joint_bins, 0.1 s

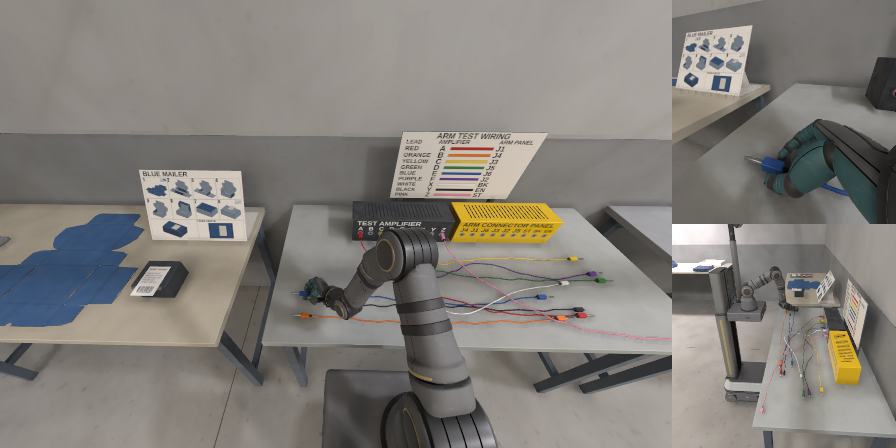R joints -8 55 17 119 -19 -44 46, 440 278 12, -1 71 -71, 100 2 1, 14, tips 13 21 104, 13 59 105, 5 36 62. Torso joints 584. Base. Camera 22 161 760, 71 2 -70, 3 -100 0

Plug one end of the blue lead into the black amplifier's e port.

128 128 128 128 128 128 128 28 128 129 128 128 127 128 128 128 128 128 128 128 128
